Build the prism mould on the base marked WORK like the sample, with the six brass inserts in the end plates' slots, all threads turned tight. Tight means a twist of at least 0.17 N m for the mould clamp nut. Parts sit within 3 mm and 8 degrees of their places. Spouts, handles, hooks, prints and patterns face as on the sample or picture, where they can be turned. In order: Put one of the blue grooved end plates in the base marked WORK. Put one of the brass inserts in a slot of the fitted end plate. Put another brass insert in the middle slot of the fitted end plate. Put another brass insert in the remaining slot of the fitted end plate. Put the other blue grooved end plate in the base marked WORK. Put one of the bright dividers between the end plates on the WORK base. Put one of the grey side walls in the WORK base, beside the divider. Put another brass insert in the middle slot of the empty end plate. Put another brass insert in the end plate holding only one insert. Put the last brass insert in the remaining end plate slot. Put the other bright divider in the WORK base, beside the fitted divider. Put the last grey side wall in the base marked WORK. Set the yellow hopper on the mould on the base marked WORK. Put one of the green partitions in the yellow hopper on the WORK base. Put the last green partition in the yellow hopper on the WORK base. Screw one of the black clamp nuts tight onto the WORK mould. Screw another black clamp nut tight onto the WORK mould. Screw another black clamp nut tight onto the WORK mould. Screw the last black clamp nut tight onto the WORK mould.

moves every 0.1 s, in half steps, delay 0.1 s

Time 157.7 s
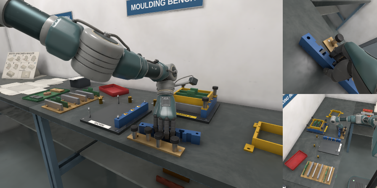C518 R525580386505600508485509402017t516534624i521569626m504564625r487562622l473562609e474505349

R496480499522500491500
R496480499518500492500e506484460
R496466499511500496500
R497452499
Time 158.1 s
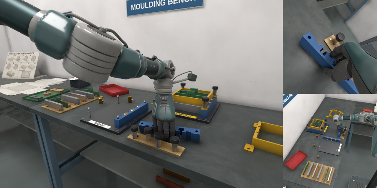C518 R525576387512597523486525404017t516535624i521570626m504564625r487562622l473562609e475502337

R496440499
R492432500500496500500t502535481i499475491m501488495
R482428510500484500500
R469434522500472500500
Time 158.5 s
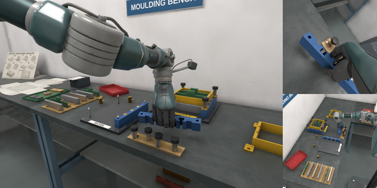C518 R525566387511596524488525404017t516535624i520570626m504564625r487562622l473562609e477499334

R456444535498460501500
R448454541498450501500
R442464548499448503500
R440470550499448503500
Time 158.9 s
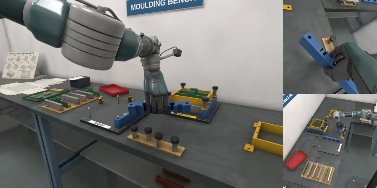C518 R515557395503597525518524405017t516535624i520570626m504564625r487562622l473562609e478495332

R438476555496448501500
R434478556496448499500e503504529
R427482561496448499500e501508535
R424486566495448497500e499512542
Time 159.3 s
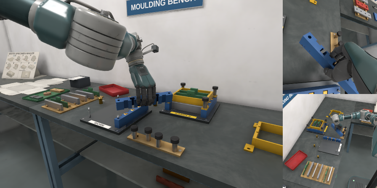C518 R500554409493597521556522420017t516535624i520570626m504564625r487562623l473562609e478497338

R419492569493450498500e496518554
R416492572492454496500e493520563
R414492573492458494500t501535482e489520571
R413492571491462492500e484520576
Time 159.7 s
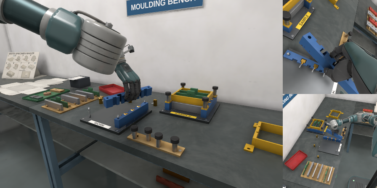C518 R483554424489599512580516443017t516535624i520570626m504564625r487562622l473562609e476502351

R413492571491468492500e480516582
R413492571491472492500e484496591
R415492571493478490500e487474600
R420494567492484488500e484464603
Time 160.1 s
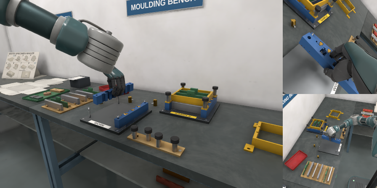C518 R468554437493600505591508459017t516534624i520569626m504564625r487562622l473562609e473503364

R430498558493488490500e479464595
R443502545493492492500e479468580
R462506527496496495500e483478553
R481508512e489488531
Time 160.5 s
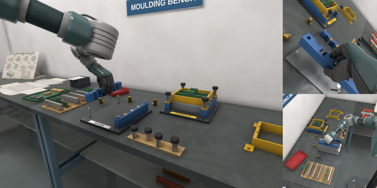C518 R455556449500600500594499466017t516534624i520569625m504563625r487562622l473562609e469497384

R492504502499500498500e495494512
Re498496507
hold
hold
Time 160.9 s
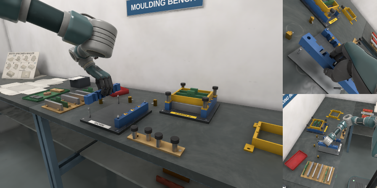C518 R454558449502600499594498466017t516534624i520569625m504563625r487562622l473562609e468496387

R496500501499502503500
R497510503497502505500
R497516503495502506500
R499514503495502506500
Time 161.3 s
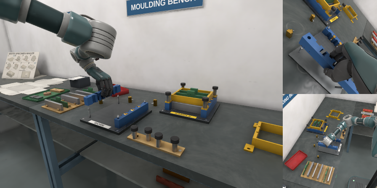C518 R454561450499600498594501465017t516534624i520569625m504563625r487562622l473562609e467497388

R498506501
hold
hold
hold
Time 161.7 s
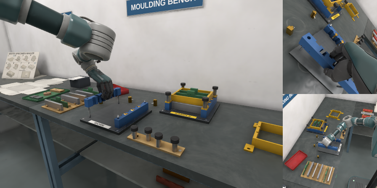C518 R454563450497600497593502464017t516534624i520569625m504563625r487562622l473562609e466498388

R497490499499498498500t501535482i500476492r501492496
R497492499
hold
R497494499499500498500i499477492r501490496
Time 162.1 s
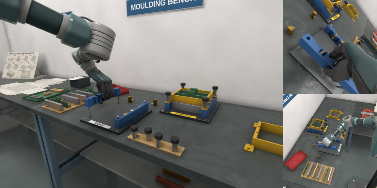C518 R454563450498600497594501465017t515534624i521569626m504563625r488562622l473562609e466498388

hold
hold
R496492499
hold
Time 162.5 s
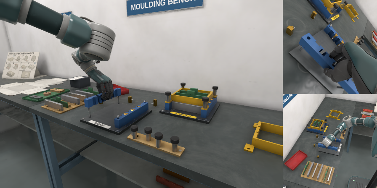C518 R454564450499600497594500465017t516534624i520569625m504563625r488561622l473562609e466498388

R497494499
R497496499
R497498499
R497498499
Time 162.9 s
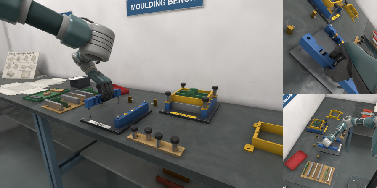C518 R454565450499600497594500465017t516534624i520569625m504563625r488561622l473562609e466499388

hold
hold
hold
R497502499503500501500
R497516499505498503500
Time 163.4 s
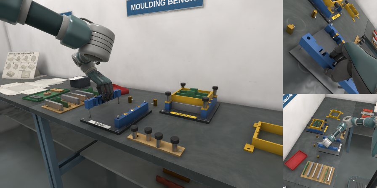C518 R454566450499600497594500465017t516534624i520569625m504563625r488561622l473562609e465499388

R497526499503498503500e497508497
R498528501e492510502
R496526501e491510505
R494524500e491510505
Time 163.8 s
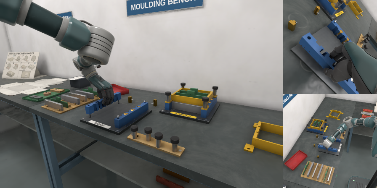C518 R454572450497600499594503466017t516534624i520569625m504563625r488561622l473562609e465501387

R496516499e493508504
R496510499e494506502
R496502501e497502503
Re499498503
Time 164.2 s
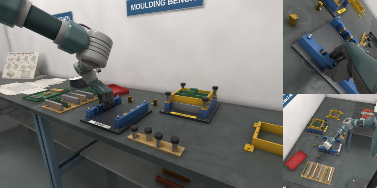C518 R454577450497600499594503466017t516534624i520569625m504563625r488561622l473562609e463503388

hold
hold
R496506499t499527488i500482494m500492496r501493497
Rt499510497i500494499m500497499r500498499
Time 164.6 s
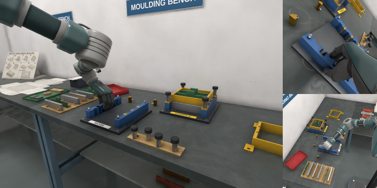C518 R454577450497600499594503466017t516534624i520569625m504563625r488561622l473562609e463503388

R496506499t500499500i500501500m500501500r500501500l500501500
Rt500499500i500501500m500501500r500501500l500502500
Rt500499500i500502500m500502500r500502500l500503500
Rt500498500i500502500m501502500r500502500l500503500
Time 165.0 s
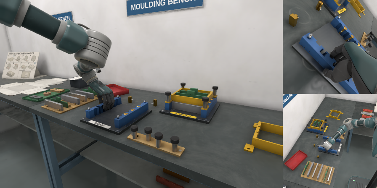C518 R454577450497600499594502466021t515532624i520571626m503565625r487563622l472564609e463504388

Rt500493500i500505500m501506500r500506500l500507500
R497502499t500487500i501510500m501511500r500511500l500511500
Rt500489500i501511500m500511500l500510500
R497496497t500494500i502510499m500505500
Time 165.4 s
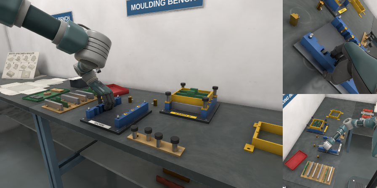C518 R454578451497600499594503466038t515523624i520578625m504573625r487572622l472573609e462504388

R497480497m500499500
R497462499i501500500
R496446499i500495500e517474501
R490442503500496500500i499493501
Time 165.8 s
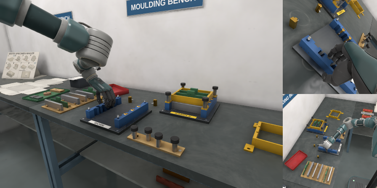C518 R453573451497600499594503466045t515519624i522584625m504575625r487575622l472577609e464502388

R472452519499482498500i499493500
R451466538499466496500i500494500
R429480560500452494500
R414492573500442494500i500498500e462486558
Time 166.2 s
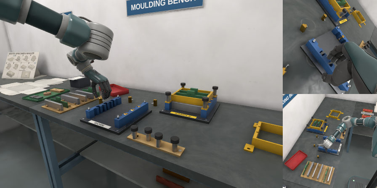C518 R447564456499600498598501483041t515519624i521575625m504574625r487575622l472577609e464498391

R407498577500436494500e456484560
R404500576502434493500e454486554
R404502576505434494500e455488550
R406502575505434494500e454488546
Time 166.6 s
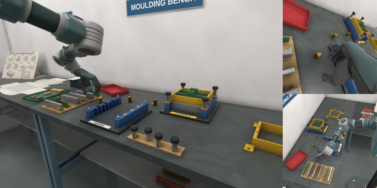C518 R428563473504600499596497529040t515519624i521574625m504574625r487575622l472577609e455495403

R406500575505434494500e454488542
R408502575507436496500e455490537
R417510568508442498500e458494532
R430514558506450498500e462500525
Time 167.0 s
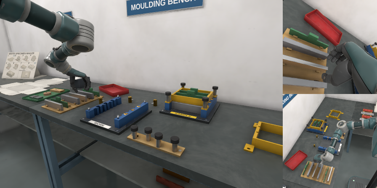C518 R409564489507600505572492569040t515519624i521574625m504574625r487575622l472577609e445492413

R451522538504466499500
R474526519502482499500
R491518505503494501500
R498506501
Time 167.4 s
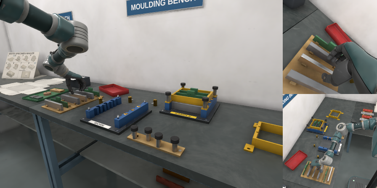C518 R401569497506599508555490583040t515519624i521574625m504574625r487575622l472577609e438494416

hold
hold
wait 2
R501500497
hold
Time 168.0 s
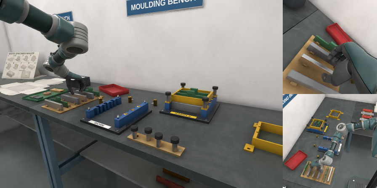C518 R401569497506599508556490583040t515519624i521574625m504574625r487575622l472577609e439494416

R499500498
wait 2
Rt500505500i500495500m500495500r500495500l500495500
Rt500510500i500490500m500490500
R497500499t500510499i500496500m500498500r500495500l500495500
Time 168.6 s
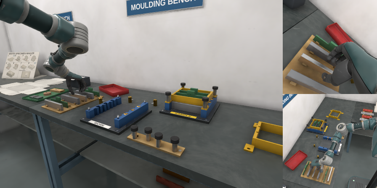C518 R401569497506599508556490583035t515522624i521572625m504572625r487573622l472574609e439494416

R497500499501500497500t499500500m500499500l500498500
Rt500502500i500497500m500497500r500495500l500495500
Rt501509498i500493499m500496499
R497498499t503526491i499486496m500493497
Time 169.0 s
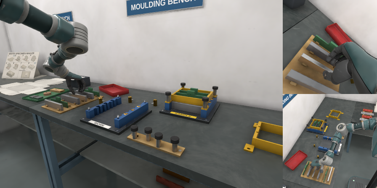C518 R401569497507599509556489582024t515527624i521566625m504567625r487567622l472569609e438494416

R497498499502498499500t500500501i500499500m500498500
Rt500504499i500498500m500498500
R497502499t498486505i501506503m500502502
R497510499t499492502m500501501
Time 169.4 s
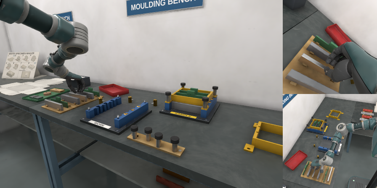C518 R401569497507599510555488583010t516537622i521561625m504563624r487565622l472567609e439494416

R497520499
R499526498i500501500e490524495
R499528498e488534489
R499528498e488536487
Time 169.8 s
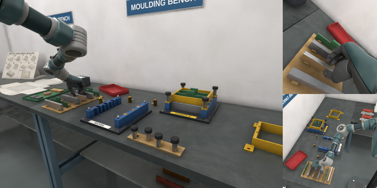C518 R401574497507599509555488583019t515530624i521564626m504564625r487565622l472567609e437497415

R500522500e490528488
R497512499
R497504499
hold
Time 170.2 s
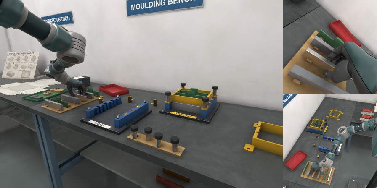C518 R401578497507599509555488583019t515530624i521564626m504564625r487565622l472567609e436503413

hold
Rt500503500i500496500m500497500r500497500l500497500
Rt500505500i500494500m500495500r500495500l500495500
Rt500505500i500494500m500495500r500495500l500495500
Rt500505500i500494500m500495500r500494500l500495500
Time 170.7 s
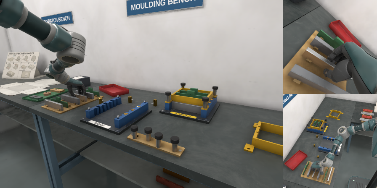C518 R401578497507599509555488583012t515533624i521560626m504561625r487562622l472563609e436503413

Rt500505500i500494500m500495500r500494500l500495500
Rt500499500i500499499m500495500r500494500l500494500
Rt501508498i499494498m500498499r500498499l501493500
Rt503525490i499487494m500495497r501496498l501495500
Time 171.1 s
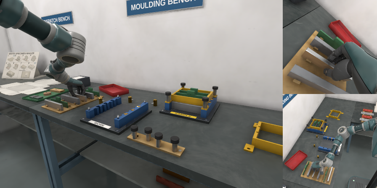C518 R401578497507599510555488583009t515533625i521557626m504556626r487556622l472557609e436503413

Rt505539480i498480491m500492495r501495498l501498499
Rt506542477i498478490m500491495l501497499
Ri496478489m501491495
Rt503542477l499498500
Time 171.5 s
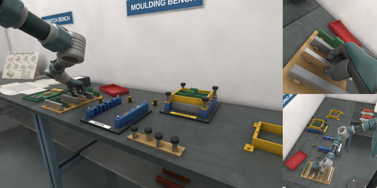C518 R401578497507599509555488583005t517535625i525555626m504555624r488555622l473555609e436503413

Rt504541477i496477489r501495498l500497499
Rr501494497
hold
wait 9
R499498498
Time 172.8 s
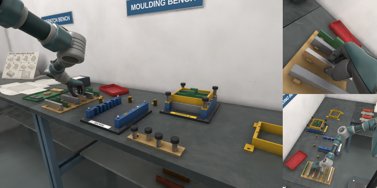C518 R401578497507599509554488583005t515536624i521555626m505556624r488556622l472555610e436502413

R499496498
R497490499m500491496r501495498l502497499
R497474499
R499456498
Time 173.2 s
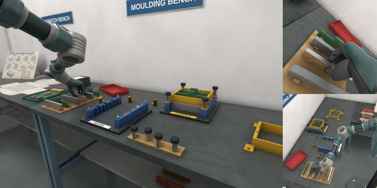C518 R401577497507599509554489583005t515536624i521556626m504556625r488556622l472555609e436502413

R512446490
R530444476498500501500
R558452457496498501500t503539478i499474487r500497499e574468468
R578462442495496504500e589466451
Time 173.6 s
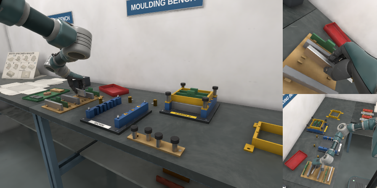C518 R405567493506599509554489583004t517537624i521557626m504556625r488554621l473553609e442499411

R592472433493494504500e594468437
R596474430493494504500t502539478i499474487l499500500e590470426
R596476430493496504500e582468422
R592478431493496504500e575464418
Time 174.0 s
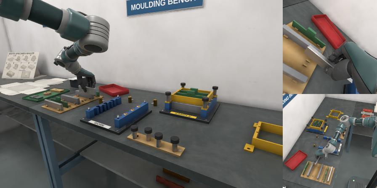C518 R425562479503600504552495586005t516537624i521557626m504556625r488554621l473553609e462492398

R592482431493494504500e565466415
R594486431493494504500e558466411
R596492430493496504500e550464411
R596494432493496504500e541464412
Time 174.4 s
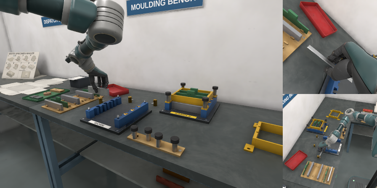C518 R445560464499600499548501587005t516537624i521557626m504556625r488554621l472553609e476485380

R594496431493494504500e533468412
R594494433493494504500e526472414
R587498435493496504500e518472425
R578500442494496502500e512476438
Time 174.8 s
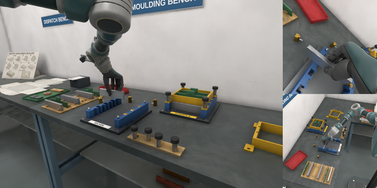C518 R465560449496600494545507589005t516537624i521557626m504556625r488554621l472553609e483479361

R555506460496498501500e506486460
R531512478
R510508491498500501500t501539478l501499500
hold
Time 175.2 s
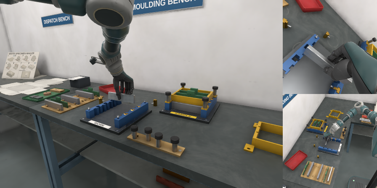C518 R475563442494599491544510589005t516537624i521557626m504556625r488554621l472553609e485476351

hold
hold
hold
R497502499502500499500
R496508499503500501500
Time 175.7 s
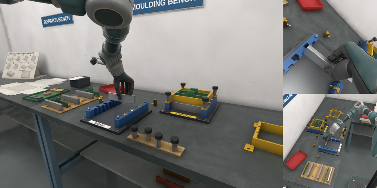C518 R475563441495599491544510589005t516537624i521557626m504556625r488554621l473553609e485476351

R495512497503502503500
R496510499505502503500
R497508497t500539478l499498499
R497506499
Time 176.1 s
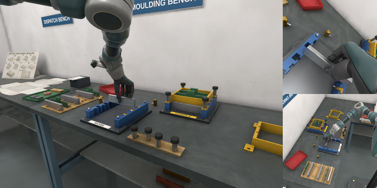C518 R475567441493600494544509589005t516537624i521557626m504556625r488554621l473553609e485478350

R498502501
R499500503
R501498504
R501498504
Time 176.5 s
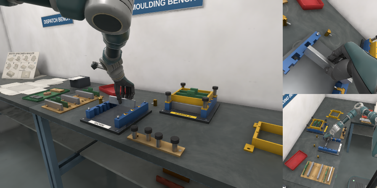C518 R475568442493600494544509589005t516537624i521557626m504556625r488554621l472553609e484479351

R499498503505500496500
R496500501509500495500
R498498501507500496500
Rm501492496l501499500
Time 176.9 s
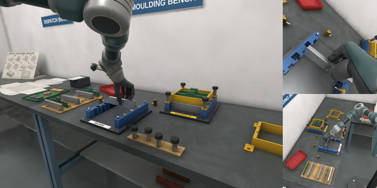C518 R475569442495600497544505589005t516536624i521557626m504555625r488554621l472553609e484480350

R499494503
hold
R499494503t500539479
R497500499509500495500
R495508497518500490500
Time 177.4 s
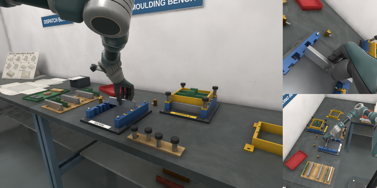C518 R475569442495600498545504589005t516536624i521556626m505555625r488554621l472553609e484481349

R494518495518500490500
R495524497514500491500
R495522497508500493500
R496514499505500496500
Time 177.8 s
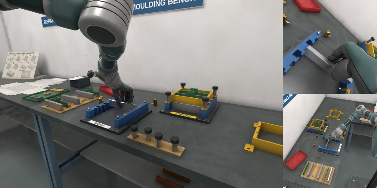C518 R475574441501600508544492589005t516536624i521557626m505555625r488554621l472553609e483486346

R497506499
R497502499
hold
Rt499539478m500493497l501498499
